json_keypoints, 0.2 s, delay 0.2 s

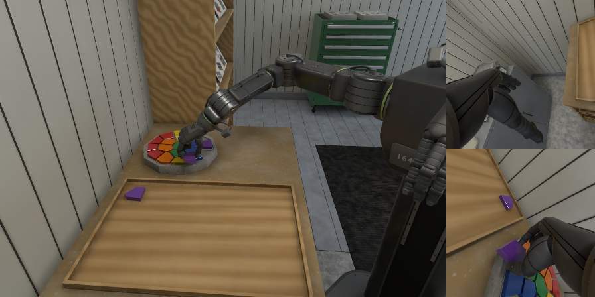R 398 -580 75, 0 -21 -98, 92 -39 9, 21, tips 13 16 104, 13 61 105, 5 38 53, -9 35 47, -18 35 43. L 409 43 341, 0 0 -100, -100 0 0, 81, tips 13 10 103, 18 -89 104, 3 -90 105, -11 -90 102, -24 -88 86. Base. Camera 838 131 586, -54 -67 -51, -77 64 -1
{"right": {"points": [398.2, -555.1, 191.9, 379.7, -572.4, 72.8, 417.2, -588.4, 76.4], "thumb": [12.6, 15.8, 104.5], "index": [12.6, 61.0, 105.1], "middle": [5.1, 37.9, 52.6], "ring": [-8.8, 35.0, 46.9], "little": [-18.3, 34.9, 42.9]}, "left": {"points": [409.1, 43.0, 460.6, 358.5, 43.0, 340.7, 459.1, 43.2, 340.5], "thumb": [12.6, 10.4, 103.3], "index": [17.7, -89.0, 104.3], "middle": [3.3, -89.5, 105.2], "ring": [-10.5, -90.1, 102.1], "little": [-23.6, -87.9, 85.7]}, "base": [0.0, 0.0, 0.000]}

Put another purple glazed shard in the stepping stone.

{"right": {"points": [333.0, -589.7, 188.9, 315.4, -605.2, 70.5, 329.9, -626.6, 74.0], "thumb": [13.7, 31.1, 101.6], "index": [13.9, 46.1, 101.6], "middle": [5.1, 37.9, 52.5], "ring": [-9.0, 35.2, 46.7], "little": [-18.0, 34.9, 42.9]}, "left": {"points": [409.3, 42.8, 460.3, 358.7, 42.9, 340.4, 459.3, 43.0, 340.2]}, "base": [0.0, -0.2, 0.000]}
